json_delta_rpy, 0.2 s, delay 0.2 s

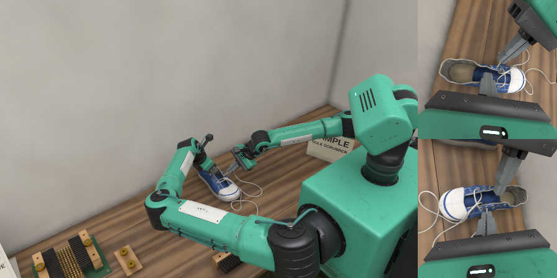R 669 -49 86, 40 44 -80, 90 -1 44, 1. L 705 12 100, -1 -56 -83, -100 2 0, 0. Base. Camera -200 650 1073, 67 -46 -59, -58 -81 -3

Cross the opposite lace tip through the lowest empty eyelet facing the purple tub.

{"right": {"position": {"x": 2.6, "y": 5.5, "z": -5.7}, "rotation": {"roll": 1.7, "pitch": -0.4, "yaw": 0.8}, "grip": 0.00}}
